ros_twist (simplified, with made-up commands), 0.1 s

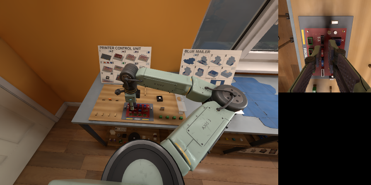R 558 69 76, 0 0 -100, 100 0 0, 15. Base. Head 4 48. Camera 234 5 567, 67 5 -74, 7 -100 0

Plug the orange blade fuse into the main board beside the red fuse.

twist: {linear: {x: 0.085, y: 0.195, z: 0.015}, angular: {x: 0.00, y: 0.00, z: 0.00}}
gripper: {position: 0.015}
cmd_vel: {linear: {x: 0.000, y: 0.000}, angular: {z: 0.00}}
head: {pan: 0.00, tilt: 0.00}
